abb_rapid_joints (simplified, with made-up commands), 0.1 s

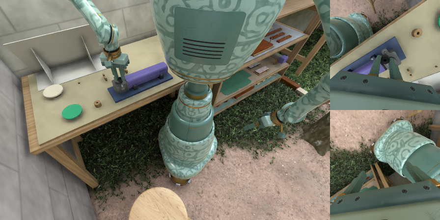R joints -31 40 -36 60 -53 27 -117, -23 -343 644, 11 44 -89, -53 78 32, 110. L joints 9 87 -128 135 -21 -66 137, -92 361 903, 1 0 -100, -4 100 0, 23. Torso joints 455. Base. Camera -634 -12 1408, 61 17 -77, 26 -97 -1
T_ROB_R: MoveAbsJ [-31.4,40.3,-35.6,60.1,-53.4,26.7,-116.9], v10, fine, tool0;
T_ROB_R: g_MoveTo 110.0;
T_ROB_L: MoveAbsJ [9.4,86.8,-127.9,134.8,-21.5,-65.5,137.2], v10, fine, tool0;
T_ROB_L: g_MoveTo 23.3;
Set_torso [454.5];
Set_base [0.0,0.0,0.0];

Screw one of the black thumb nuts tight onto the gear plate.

T_ROB_R: MoveAbsJ [-31.4,40.3,-35.6,60.0,-53.4,26.8,-116.9], v10, fine, tool0;
T_ROB_L: MoveAbsJ [9.4,85.7,-127.7,133.8,-20.9,-65.7,137.6], v50, fine, tool0;
T_ROB_L: g_MoveTo 15.5;
